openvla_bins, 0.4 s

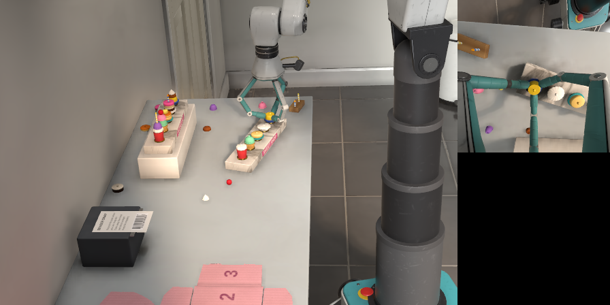R 113 -75 2059, 7 87 49, -53 45 -72, 20, tips 0 -15 166, 15 8 166, -15 9 166. Base. Camera 964, -8 -87 -49

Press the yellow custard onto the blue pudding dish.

127 126 127 128 128 128 25 128 122 130 136 131 132 122 132 131 128 128 128
